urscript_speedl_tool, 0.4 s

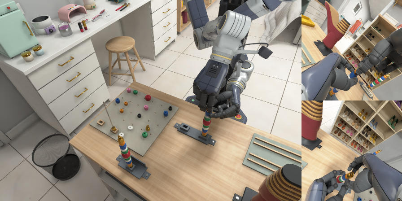R 148 459 420, 0 100 0, -62 0 -78, 23, tips 15 28 124, 24 66 126, 6 66 125, -10 40 66, -21 39 60. L 151 497 421, -93 18 -32, -32 0 95, 5, tips 16 -33 124, 16 -62 125, 7 -45 63, -10 -43 56, -22 -41 51. Base. Camera 652, -7 71 70, 100 9 0

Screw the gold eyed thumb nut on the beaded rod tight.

speedl(in_tool([-0.002, 0.001, 0.000, 0.01, -0.01, -1.84]), a=5) # right
rq_move(194) # right
set_thumb([0.000, 0.000, 0.000]) # right
set_index([0.000, 0.000, 0.000]) # right
set_middle([0.000, 0.000, 0.000]) # right
set_ring([0.000, 0.000, 0.000]) # right
set_little([0.000, 0.000, 0.000]) # right
speedl(in_tool([0.000, 0.001, 0.000, 0.00, 0.00, 0.00]), a=5) # left
rq_move(255) # left
set_thumb([0.000, 0.000, 0.000]) # left
set_index([0.000, 0.000, 0.000]) # left
set_middle([0.000, 0.000, 0.000]) # left
set_ring([0.000, 0.000, 0.000]) # left
set_little([0.000, 0.000, 0.000]) # left
set_base([0.000, 0.000, 0.000])
